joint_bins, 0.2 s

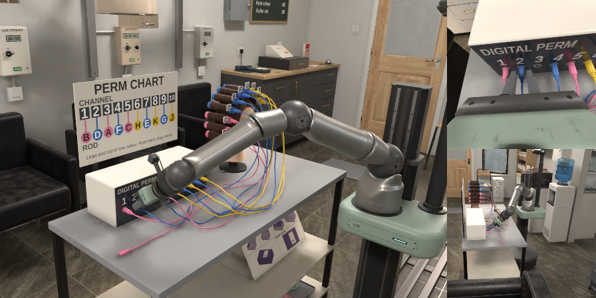R joints 32 60 4 58 -63 51 -84, 631 -512 866, 1 -75 -66, -100 0 0, 22. Torso joints 438. Base. Camera 1343 374 1429, -74 -59 -32, -64 77 4

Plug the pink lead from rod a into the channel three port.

122 113 126 149 123 124 134 50 128 128 128 128
